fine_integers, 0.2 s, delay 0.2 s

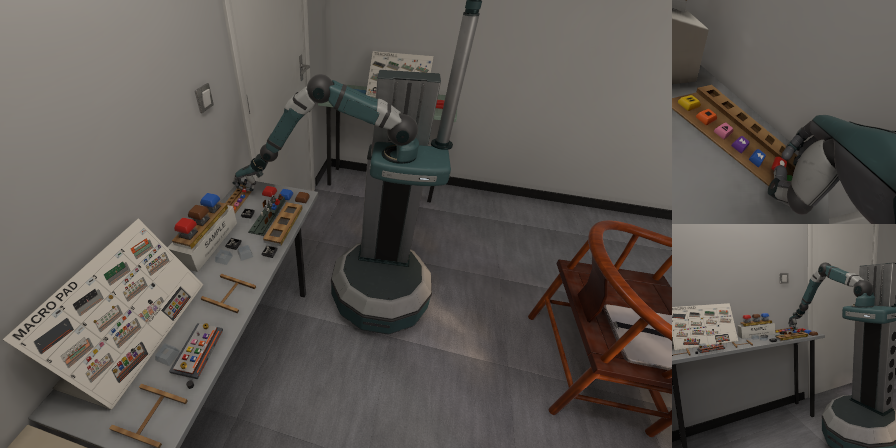R 115 -669 768, 8 -9 -99, -5 -99 9, 4, tips 17 33 107, 18 60 108, 6 43 70. Base. Camera 1316 -32 1691, -74 -13 -65, -18 98 1
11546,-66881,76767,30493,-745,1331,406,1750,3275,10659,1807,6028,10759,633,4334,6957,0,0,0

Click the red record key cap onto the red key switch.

11523,-66898,80186,30509,-744,1329,0,1849,4073,10267,1912,5365,10446,650,4324,6472,-11,0,3
